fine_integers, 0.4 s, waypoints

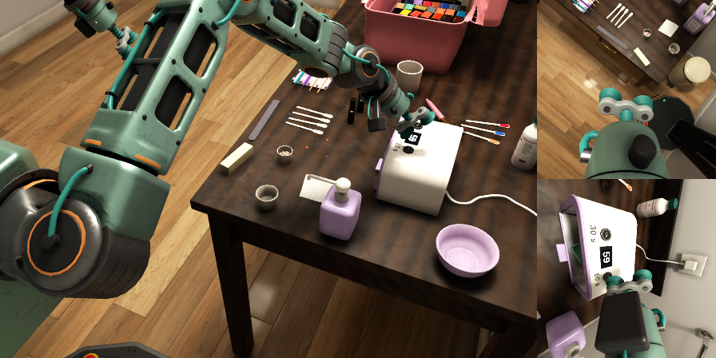R 660 -501 915, 31 -63 -71, 28 -65 70, 40. L 524 54 1041, 30 -39 -87, -89 -45 -11, 40. Camera -126 -566 1506, 64 32 -70, 42 -91 -3
65984,-50114,91497,23192,4964,2312,4000,52449,5353,104081,24365,-15434,7117,4000

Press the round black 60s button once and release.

65891,-45585,97186,23182,4948,2298,4000,52391,5372,104115,24360,-15435,7130,4000
